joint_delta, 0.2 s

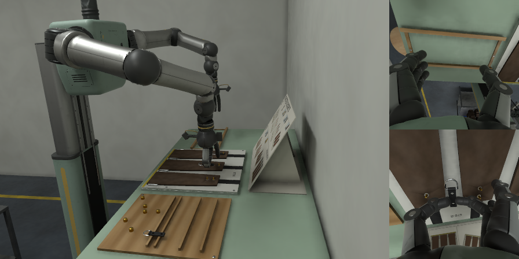R joints 79 26 -103 92 -67 -8 65, 509 -85 47, 0 11 -99, 2 99 11, 8, tips 0 -16 129, 23 78 145, 0 10 131, -23 79 144. L joints 102 68 -116 109 -74 0 -140, 456 391 144, 0 -1 -100, -1 -100 1, 105, tips 0 62 145, 23 -60 147, 0 -61 146, -23 -61 146. Torso joints 858. Base. Camera 718 -1165 505, -22 94 -28, 98 21 -6

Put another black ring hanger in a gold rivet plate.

R489432513439503505506492t500506497i500500500m500491495r500499500 L500500500500500500500501t500501500i500500500m500500500r500500500 B500500500
